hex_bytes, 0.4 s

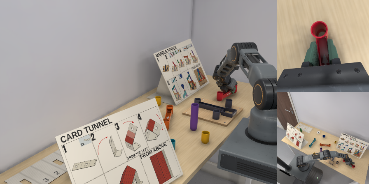R 527 732 1836, 49 70 52, 73 -1 -68, 24. Base. Camera 765, 0 38 93, 100 0 0

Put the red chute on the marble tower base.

8D07FC66C9867B0661FEF800800800
